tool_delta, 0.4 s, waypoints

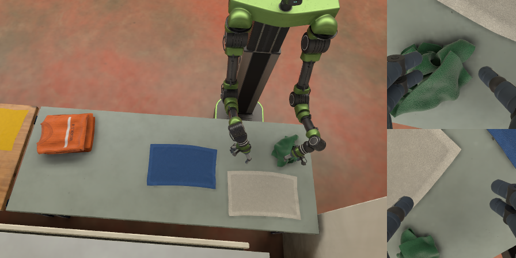R 308 1567 515, -2 99 -14, -71 9 70, 89, tips 0 -54 145, 12 52 147, -12 52 146. L 656 1648 524, -1 100 -4, -98 -2 -19, 64, tips 0 40 146, 12 -41 147, -12 -41 147. Base. Camera 2599, 1 91 40, 100 -2 0

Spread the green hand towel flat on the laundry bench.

R500500500500500500501t500500500i500500500m500500500 L474501559501495505471t500487498i500511498m500511499 B500500500
